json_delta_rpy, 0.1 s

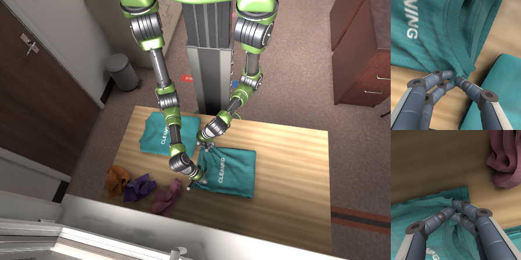R 571 52 838, 3 0 -100, -18 -98 0, 0, tips 0 -11 142, 12 0 146, -12 -5 142. L 368 51 838, 3 0 -100, 26 -97 1, 0, tips 0 5 145, 12 -12 144, -12 -7 148. Base. Camera 822 232 2022, -41 -20 -89, -22 97 -11

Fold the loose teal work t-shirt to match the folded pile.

{"right": {"position": {"x": -0.6, "y": 3.2, "z": 8.1}, "rotation": {"roll": 0.0, "pitch": -1.0, "yaw": -0.3}}, "left": {"position": {"x": -0.2, "y": 3.5, "z": 8.4}}}
